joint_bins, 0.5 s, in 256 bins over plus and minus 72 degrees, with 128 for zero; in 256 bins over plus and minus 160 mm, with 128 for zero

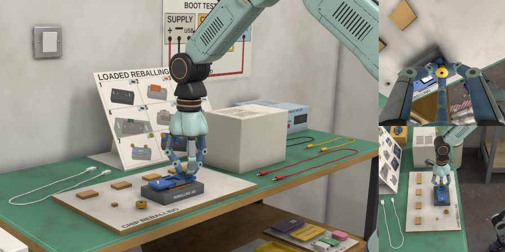R joints 12 37 91 2 45 158, 524 -114 65, 0 0 -100, -99 -15 0, 21, tips 0 -18 147, 16 9 147, -16 10 146. Torso joints 287. Camera -39 959 445, 45 -87 -22, -88 -47 2

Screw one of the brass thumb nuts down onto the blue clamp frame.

128 128 128 128 128 128 46 128 120 130 137 133 131 121 135 131 128
